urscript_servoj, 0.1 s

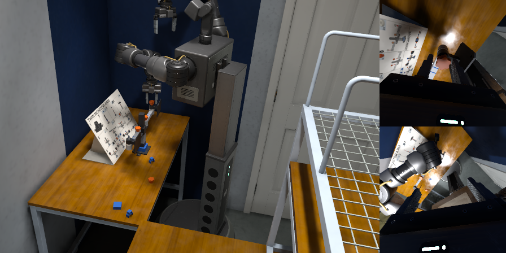R joints 160 15 -105 112 -61 63 -141, 330 -81 1481, 0 0 -100, -40 -92 0, 110. L joints 89 -12 -108 94 -72 -1 -47, 398 -71 1026, 0 0 -100, -89 -45 1, 44. Torso joints 913. Base. Camera -619 1626 2013, 35 -79 -50, -89 -44 7
servoj([2.7882, 0.2539, -1.8367, 1.9533, -1.0706, 1.1031, -2.4601]) # right
rq_move(0) # right
servoj([1.5605, -0.2151, -1.8879, 1.6325, -1.2514, -0.0260, -0.8251]) # left
rq_move(152) # left
set_torso([0.913])
set_base([0.000, 0.000, 0.0000])

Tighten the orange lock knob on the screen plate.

servoj([2.7842, 0.2557, -1.8342, 1.9589, -1.0686, 1.0981, -2.4544]) # right
servoj([1.5486, -0.2170, -1.8782, 1.6274, -1.2684, -0.0404, -0.3210]) # left
set_torso([0.915])
set_base([0.000, 0.000, 0.0001])
